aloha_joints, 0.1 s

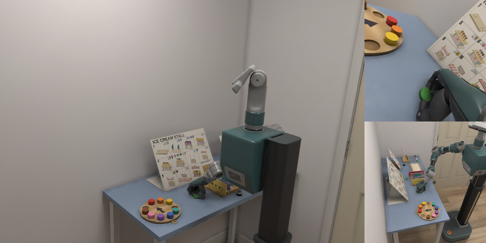R joints 43 51 -82 112 17 -53 63, 465 -105 -4, 1 0 -100, 96 29 1, 17, tips 17 24 107, 17 68 108, 7 44 74, -10 40 66, -22 39 59. Torso joints 751. Base. Camera -730 1030 910, 73 -62 -28, -64 -77 4
[0.757, 0.891, -1.436, 1.959, 0.297, -0.925, 1.105, 0.17, 0.017, 0.024, 0.107, 0.017, 0.068, 0.108, 0.007, 0.044, 0.074, -0.010, 0.040, 0.066, -0.022, 0.039, 0.059, 0.751, 0.000, 0.000, 0.000]

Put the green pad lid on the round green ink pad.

[0.759, 0.894, -1.437, 1.964, 0.303, -0.931, 1.102, 0.02, 0.017, 0.027, 0.105, 0.018, 0.063, 0.105, 0.007, 0.044, 0.071, -0.010, 0.040, 0.063, -0.021, 0.039, 0.056, 0.750, 0.000, 0.000, 0.000]
